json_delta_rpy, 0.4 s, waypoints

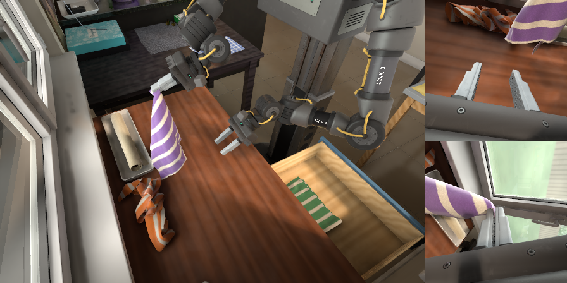R 640 22 1181, 87 -24 -42, 45 5 89, 2. L 491 151 957, 81 -11 -58, -14 -99 0, 44. Camera 783 602 1606, -32 -57 -76, -86 51 -1

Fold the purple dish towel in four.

{"right": {"position": {"x": 0.0, "y": 0.0, "z": 0.1}, "rotation": {"roll": -0.1, "pitch": 0.0, "yaw": 0.0}, "grip": 0.00}, "left": {"position": {"x": -0.1, "y": 0.0, "z": 0.0}}}
